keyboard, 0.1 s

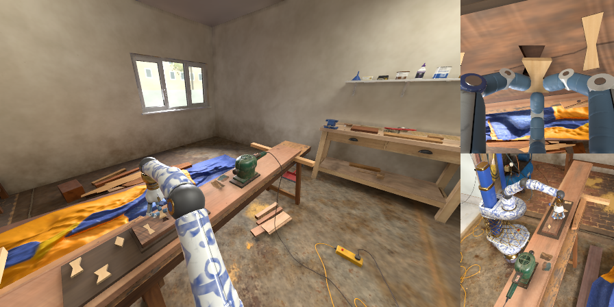R -332 549 566, 1 100 0, -99 2 -13, 16, tips 0 -17 133, 14 8 132, -13 7 132. Base. Head -49 23. Camera 685, 0 39 92, 100 0 0

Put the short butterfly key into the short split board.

> d2 f3 s2 x15
